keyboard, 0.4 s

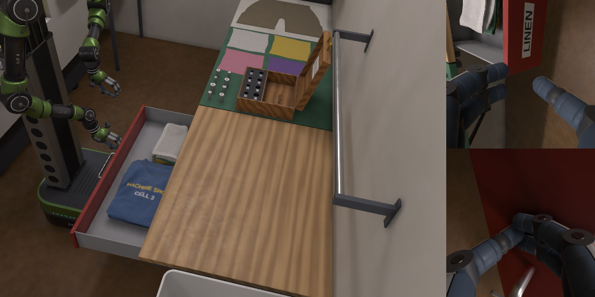R -388 1399 1344, 86 47 -19, 46 -88 -10, 0, tips 0 -5 145, 12 1 145, -12 3 145. L -450 1255 1583, 69 70 -19, -67 72 18, 23, tips 0 20 145, 12 -20 146, -12 -19 147. Base. Camera 2128, 6 71 70, 100 -9 0

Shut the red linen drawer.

R> d47 s11 L> x1
